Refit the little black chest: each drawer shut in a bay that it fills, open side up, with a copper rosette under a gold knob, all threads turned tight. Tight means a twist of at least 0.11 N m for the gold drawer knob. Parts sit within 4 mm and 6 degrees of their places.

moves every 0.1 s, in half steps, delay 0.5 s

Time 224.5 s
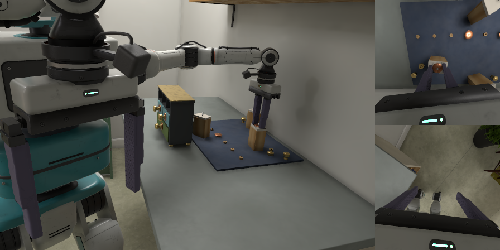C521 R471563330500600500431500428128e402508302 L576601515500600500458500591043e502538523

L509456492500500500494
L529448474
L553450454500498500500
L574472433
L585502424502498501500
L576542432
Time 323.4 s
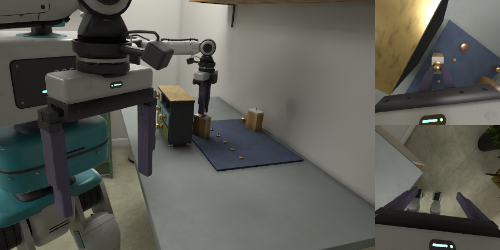C521 R475563340500600500436500423128e409508307 L522598539500600500568500573023e447538543

L499508504500610500500
L499508504500610500500
L499508502500608500500e502506501
L499508502500596500500e500510500
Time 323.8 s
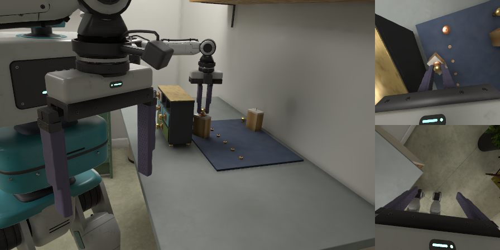C521 R475563340500600500436500423128e409508307 L522598539500600500599500488023e447538543

L501508503500578500500e500506500
L501508503500552500500
L501508503500530500511
L499508502500514500500
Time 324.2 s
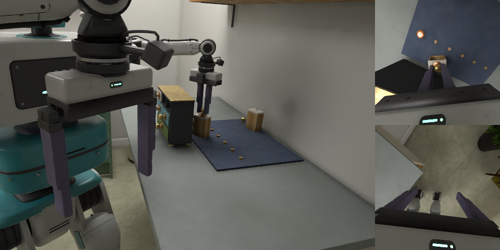C521 R475563340500600500436500423128e409508307 L522598539500600500566500424023e447538543

hold
hold
L502502501500494500500
L500498500500454500500
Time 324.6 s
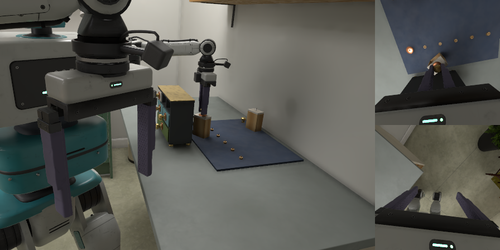C521 R475563340500600500436500423128e409508307 L522598539500600500521500402023e447539543

L500500500500410500500e499500502
L500500500500390500500
L500500500500388500500
L500498500502388501500e502498501
